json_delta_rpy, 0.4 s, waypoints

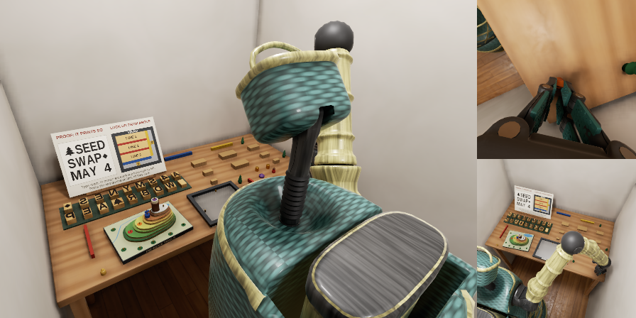R 459 -650 31, 0 1 -100, 73 -68 -1, 12. Base. Camera -219 348 740, 69 -54 -49, -59 -80 5

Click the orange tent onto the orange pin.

{"arm": {"position": {"x": 0.6, "y": -0.1, "z": 36.1}, "grip": 0.00}, "base": {"forward": -0.1, "left": 0.0, "turn_left": 0.0}}
